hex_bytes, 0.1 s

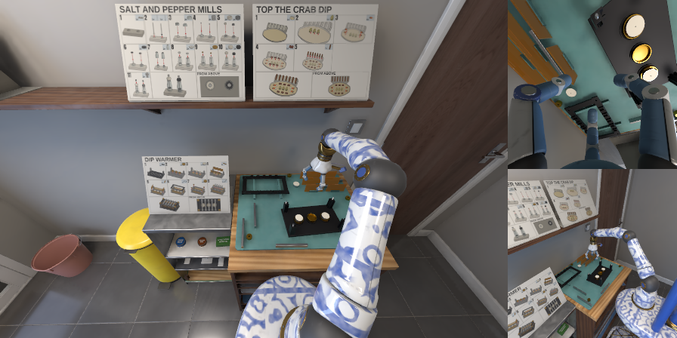R 306 592 598, 0 100 4, -84 2 -55, 72, tips 0 -44 147, 38 22 147, -38 22 146. Base. Camera 755, 0 65 76, 100 0 0

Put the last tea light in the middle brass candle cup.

6E77D48158037FF7BE7F1800800800800800800800800800800800800
